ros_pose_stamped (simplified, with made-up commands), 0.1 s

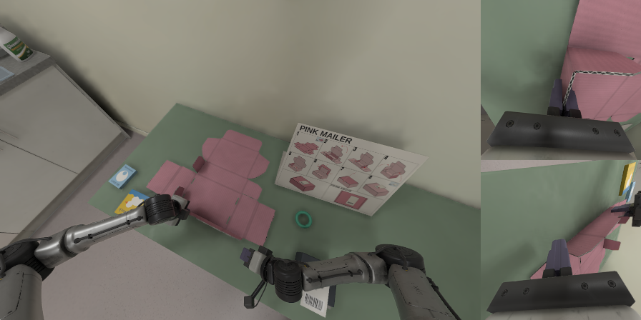R 196 -18 53, 30 64 -71, 30 64 71, 0. L 349 228 46, 17 -8 -98, 89 -41 18, 2. Base. Head 0 62. Camera 225 0 713, 47 0 -88, 0 -100 0
right_pose: {position: {x: 0.1959, y: -0.0182, z: 0.0534}, orientation: {x: 0.199, y: 0.902, z: 0.374, w: 0.083}}
right_gripper: {position: 0.0000}
left_pose: {position: {x: 0.3494, y: 0.2285, z: 0.0456}, orientation: {x: 0.838, y: 0.537, z: 0.050, w: 0.077}}
left_gripper: {position: 0.0022}
base: {forward: 0.0000, left: 0.0000, turn_left: 0.000}
head: {pan: 0.002, tilt: 1.081}

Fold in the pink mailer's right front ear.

right_pose: {position: {x: 0.2009, y: -0.0122, z: 0.0504}, orientation: {x: 0.199, y: 0.902, z: 0.374, w: 0.083}}
left_pose: {position: {x: 0.3489, y: 0.2284, z: 0.0452}, orientation: {x: 0.839, y: 0.537, z: 0.047, w: 0.076}}
left_gripper: {position: 0.0005}
base: {forward: -0.0001, left: 0.0000, turn_left: 0.000}
head: {pan: 0.005, tilt: 1.080}
